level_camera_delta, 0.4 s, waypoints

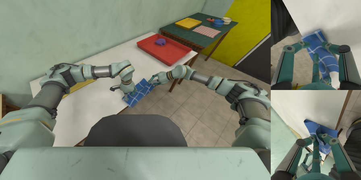R 116 544 462, -71 67 22, 7 37 -93, 0, tips 0 -5 149, 10 8 149, -6 4 148. L -50 537 335, 0 100 0, -77 0 64, 38, tips 0 27 146, 23 -14 146, -23 -13 146. Base. Head 0 54. Camera 588, 0 82 58, 100 0 0

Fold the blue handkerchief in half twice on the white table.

R500500500500500500499t500514493i484489491m513492492 L503503496500500500484t500496499i494504499m506504498 B500500500
